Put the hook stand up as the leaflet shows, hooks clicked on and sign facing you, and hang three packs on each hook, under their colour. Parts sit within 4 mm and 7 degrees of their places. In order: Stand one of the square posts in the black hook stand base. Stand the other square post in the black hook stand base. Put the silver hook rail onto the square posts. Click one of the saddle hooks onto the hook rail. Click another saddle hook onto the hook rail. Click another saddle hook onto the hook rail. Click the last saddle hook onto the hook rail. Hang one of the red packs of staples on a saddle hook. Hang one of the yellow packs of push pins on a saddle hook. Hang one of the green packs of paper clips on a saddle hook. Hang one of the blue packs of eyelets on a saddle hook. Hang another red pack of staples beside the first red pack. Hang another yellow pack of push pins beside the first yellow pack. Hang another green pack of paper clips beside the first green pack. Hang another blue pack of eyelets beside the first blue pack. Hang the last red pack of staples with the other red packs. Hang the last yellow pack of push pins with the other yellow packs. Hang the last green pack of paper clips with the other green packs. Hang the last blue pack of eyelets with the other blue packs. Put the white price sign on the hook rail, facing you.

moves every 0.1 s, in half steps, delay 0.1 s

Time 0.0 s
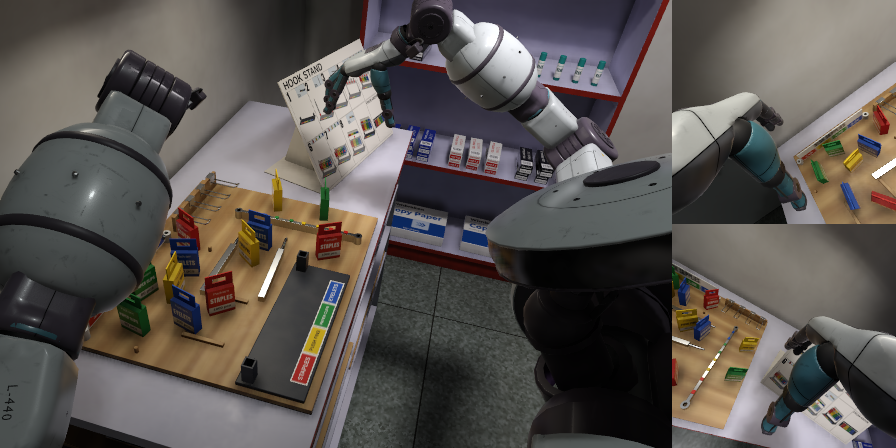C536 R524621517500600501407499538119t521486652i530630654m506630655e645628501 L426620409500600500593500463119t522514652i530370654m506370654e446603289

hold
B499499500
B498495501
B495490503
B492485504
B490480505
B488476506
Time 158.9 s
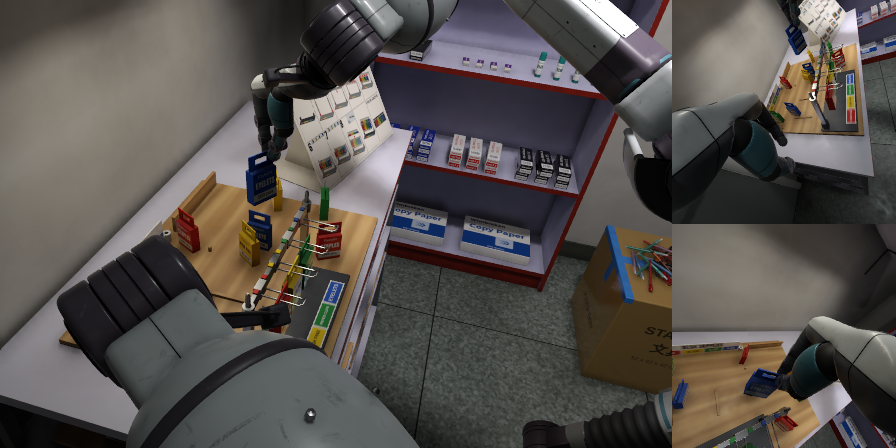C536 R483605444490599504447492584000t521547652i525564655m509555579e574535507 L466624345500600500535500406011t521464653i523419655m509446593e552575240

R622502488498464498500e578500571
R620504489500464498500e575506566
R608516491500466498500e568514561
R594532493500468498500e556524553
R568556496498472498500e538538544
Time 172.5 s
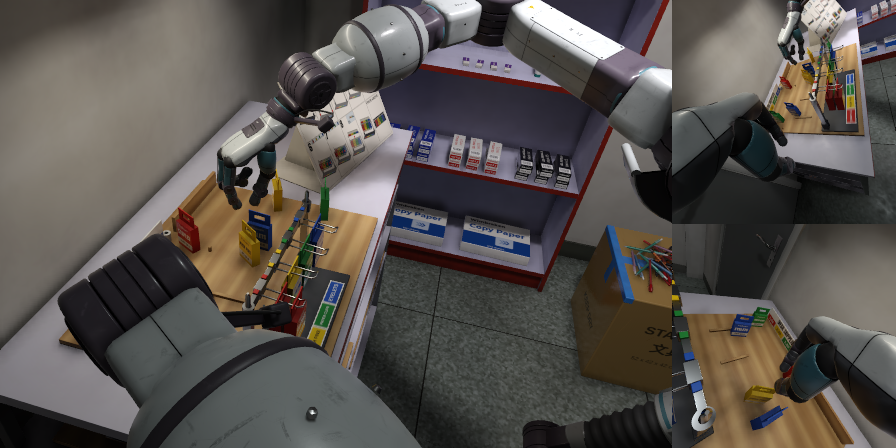C536 R468645462495600496410494457004t521541653i524576655m509554593e589567533 L466624345500600500535500406011t521464653i523419655m509446593e552574240

R495544515e496524501
R498514502
hold
hold
hold
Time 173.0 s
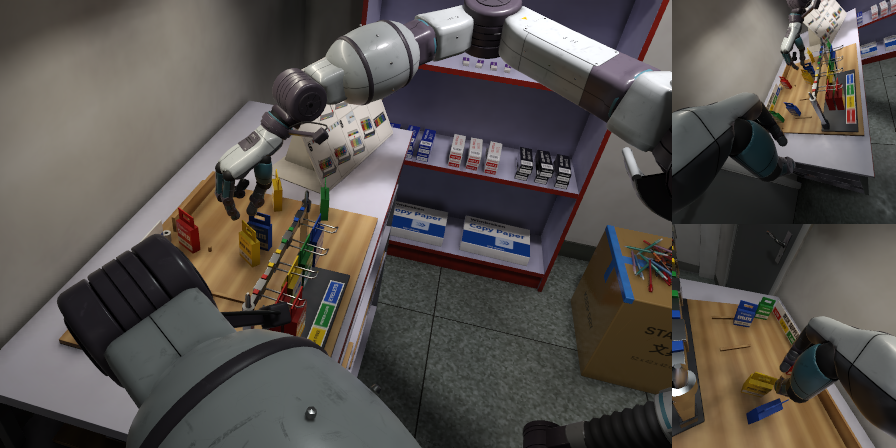C536 R467653465495600496412494452004t521541653i524576655m509554593e588574533 L466624345500600500535500406011t521464653i523419655m509446593e552574240

R498512500t500504500i500496500
R498522500t500505500i500495500
R500530498t500505500i500494500
R500526498t500505500i501494500
R500518498t500504500i501494500
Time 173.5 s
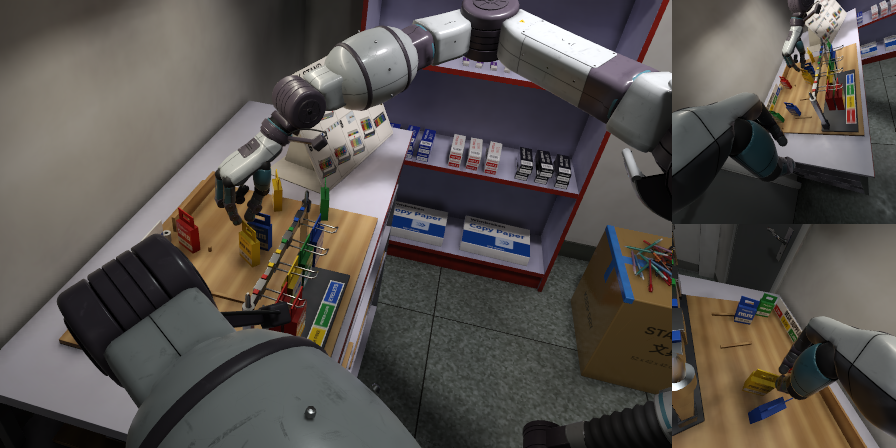C536 R466657465495600496412494452000t521546653i524571655m509554593e588575533 L466624345500600500535500406011t521464653i523419655m509446593e552574240

R500506500t500505500i501495500
Rt500501499i500497499
Rt501504498i501494498m500500499
Rt501508497i501492497m500499496
Rt501512496i501494497
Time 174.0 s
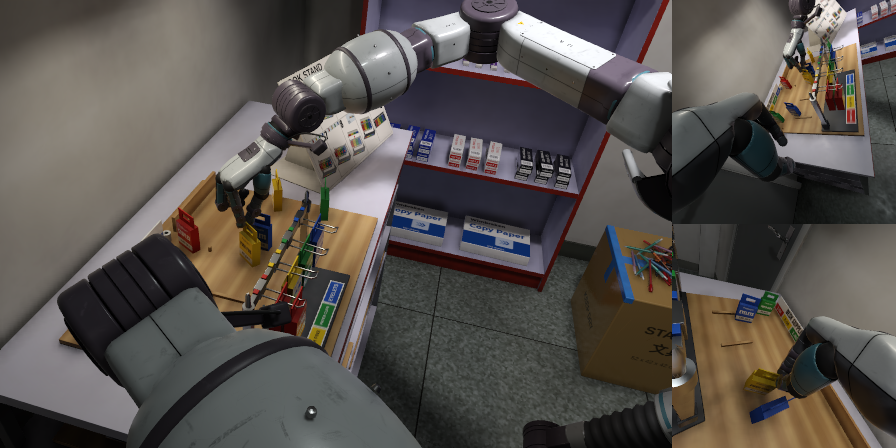C536 R466658464495600496412494452000t521546653i525563655m509554592e587576533 L466624345500600500535500406011t521464653i523419655m509446593e552574240

Ri501496498m500500496
Rt502511497m500500496
Rm500500496
R502486500
R502462498502502500500m500500496e504472499
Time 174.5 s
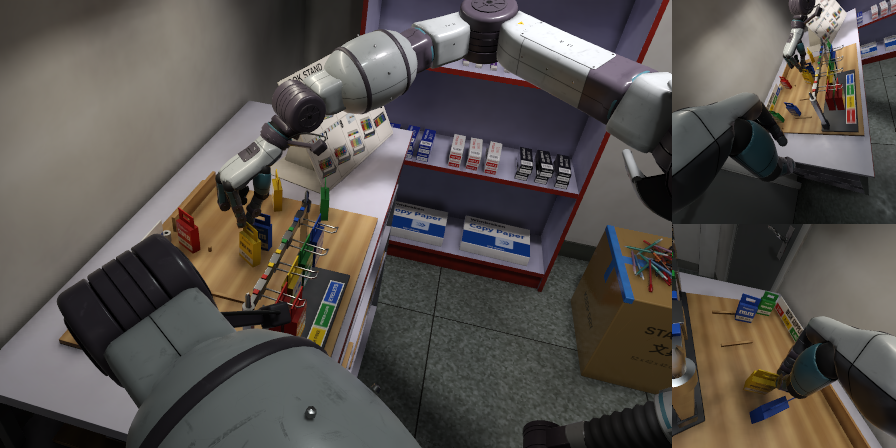C536 R466658464495600496412494452000t521546653i526563654m509554585e587576533 L466624345500600500535500406011t521464653i523419655m509446593e552574240

R508430490500508500500e511452502
R518404476500518500500m500500496e516436501
R530392466498524500500e523432502
R533380459498528502500i500497498m500501497e524422498
R537386459498530500500e524428496
